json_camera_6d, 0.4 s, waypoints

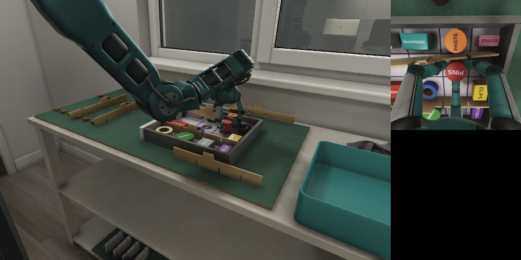R 108 -27 871, 8 82 57, 47 47 -75, 38, tips 0 -27 152, 24 14 152, -24 14 152. Base. Camera 407, 1 -90 -43
{"arm": {"position": [0.108, -0.027, 0.871], "rotation": [0.879, -0.323, 0.350, 0.470, 0.470, -0.747], "gripper": 0.038, "thumb": [0.000, -0.027, 0.152], "index": [0.024, 0.014, 0.152], "middle": [-0.024, 0.014, 0.152]}, "base": [0.000, 0.000, 0.000]}

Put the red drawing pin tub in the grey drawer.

{"arm": {"position": [0.108, -0.017, 0.876], "rotation": [0.879, -0.325, 0.349, 0.470, 0.471, -0.746], "gripper": 0.024, "thumb": [0.000, -0.023, 0.150], "index": [0.019, 0.012, 0.151], "middle": [-0.018, 0.011, 0.150]}, "base": [0.000, 0.000, 0.000]}
